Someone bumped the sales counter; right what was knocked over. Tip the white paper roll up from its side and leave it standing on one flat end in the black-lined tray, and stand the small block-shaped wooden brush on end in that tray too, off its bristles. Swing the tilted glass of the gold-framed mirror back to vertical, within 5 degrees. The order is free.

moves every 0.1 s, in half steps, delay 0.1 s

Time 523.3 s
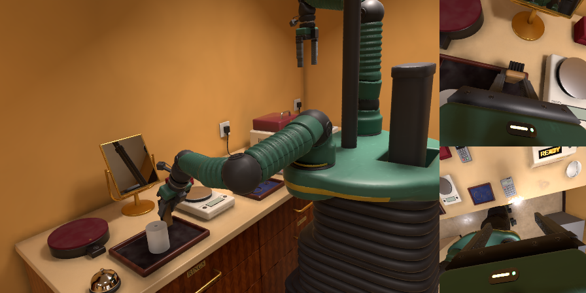C517 R591529617500600500569500573109e628486553 L435642522459582539568499573035e503574428

L503496501500500500520
hold
hold
hold
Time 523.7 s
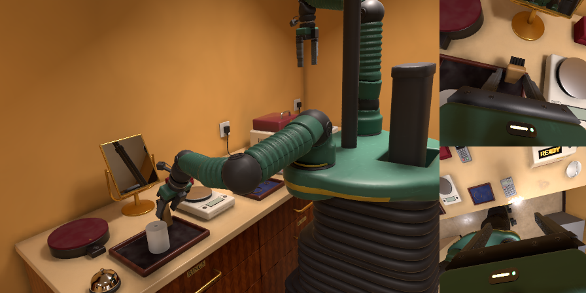C517 R591529617500600500569500573109e628486553 L435642522459582539568499573055e503574428

L507488496498500501520
L517468485
L528446476
L536428467e537462461
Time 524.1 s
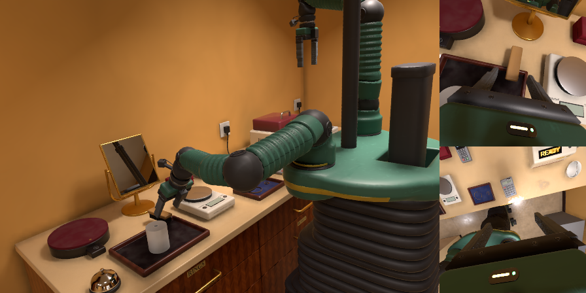C517 R591529617500600500569500573109e628486553 L437638520459583538568500573075e504572427

L543420462502500499535e543460460
L541422464e546458463
L532440471500502500500e533466478
L518468487
